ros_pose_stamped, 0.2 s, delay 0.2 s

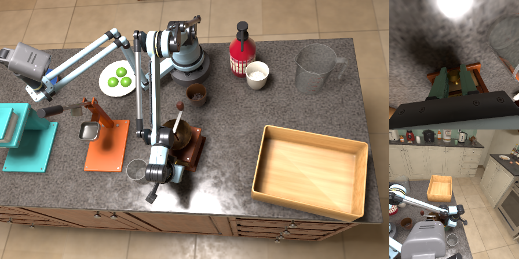R 275 -304 32, -25 25 -94, -85 -52 9, 27. Camera 650 -355 1019, -40 17 -90, 65 75 -14
pose: {position: {x: 0.2752, y: -0.3041, z: 0.0319}, orientation: {x: -0.854, y: 0.489, z: 0.173, w: 0.048}}
gripper: {position: 0.0268}

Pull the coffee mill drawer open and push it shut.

gripper: {position: 0.0458}
